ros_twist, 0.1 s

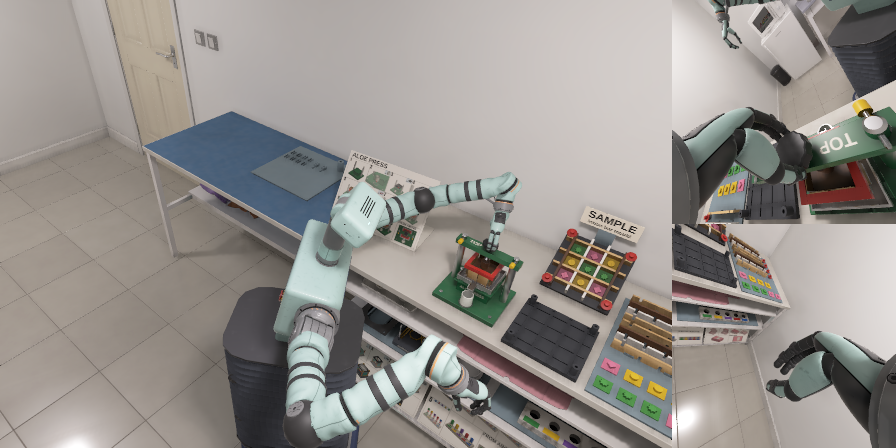R 459 -401 312, 0 0 -100, 100 8 0, 17, tips 13 24 105, 20 54 105, 5 54 105. L 604 290 234, 1 0 -100, 14 99 0, 44, tips 12 -11 105, 20 -67 105, 5 -67 106. Base. Camera 236 -1007 1240, -10 79 -61, 99 15 3

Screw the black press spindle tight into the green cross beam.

right_twist: {linear: {x: 0.000, y: 0.000, z: 0.000}, angular: {x: 0.00, y: 0.00, z: 0.00}}
right_gripper: {position: 0.018}
right_thumb: {thumb_x: 0.000, thumb_y: 0.000, thumb_z: 0.000}
right_index: {index_x: 0.000, index_y: 0.000, index_z: 0.000}
right_middle: {middle_x: 0.000, middle_y: 0.000, middle_z: 0.000}
left_twist: {linear: {x: 0.000, y: -0.005, z: -0.001}, angular: {x: 0.00, y: 0.11, z: -0.02}}
left_gripper: {position: 0.029}
left_thumb: {thumb_x: 0.005, thumb_y: 0.120, thumb_z: 0.030}
left_index: {index_x: 0.003, index_y: -0.069, index_z: 0.010}
left_middle: {middle_x: -0.004, middle_y: -0.062, middle_z: 0.019}
cmd_vel: {linear: {x: 0.000, y: 0.000}, angular: {z: 0.00}}
